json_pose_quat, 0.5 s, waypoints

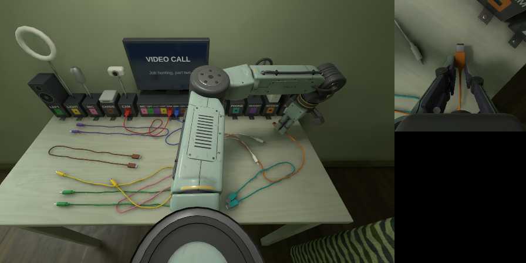R 699 -354 54, 13 10 -99, 57 -82 0, 16. Base. Head 0 50. Camera 233 0 573, 65 0 -76, 0 -100 0
{"arm": {"position": [0.699, -0.354, 0.054], "rotation": [0.026, -0.951, -0.300, -0.076], "gripper": 0.016}, "base": [0.000, 0.000, 0.000], "head": [0.002, 0.868]}

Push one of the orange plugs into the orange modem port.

{"arm": {"position": [0.740, -0.343, 0.077], "rotation": [0.004, -0.996, -0.016, -0.085], "gripper": 0.011}}
